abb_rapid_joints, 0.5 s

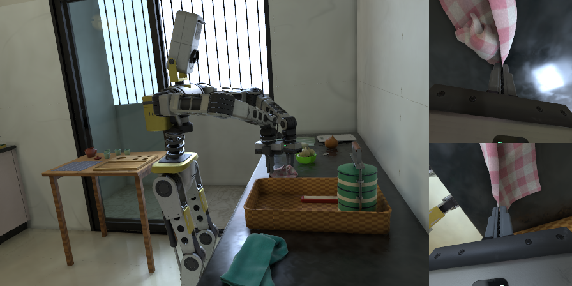R joints 90 29 -111 94 89 -69 -14, 447 -112 68, -1 0 -100, 98 -18 -1, 2. L joints 84 16 -112 67 94 -66 -79, 519 95 20, 0 0 -100, -77 64 0, 2. Torso joints 483. Base. Camera 605 -1472 495, -27 94 -21, 96 26 -9
T_ROB_R: MoveAbsJ [90.0,28.7,-110.9,94.3,88.8,-69.3,-14.1], vmax, fine, tool0;
T_ROB_R: g_MoveTo 1.8;
T_ROB_L: MoveAbsJ [83.5,16.3,-111.9,66.9,93.8,-65.7,-78.8], vmax, fine, tool0;
T_ROB_L: g_MoveTo 2.0;
Set_torso [483.0];
Set_base [0.0,0.0,0.0];

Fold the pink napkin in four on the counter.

T_ROB_R: MoveAbsJ [93.7,29.7,-108.1,94.8,92.3,-73.5,-19.1], vmax, fine, tool0;
T_ROB_R: g_MoveTo 0.2;
T_ROB_L: MoveAbsJ [91.2,20.3,-111.4,77.6,95.5,-69.8,-61.6], vmax, fine, tool0;
T_ROB_L: g_MoveTo 0.0;
Set_torso [484.9];
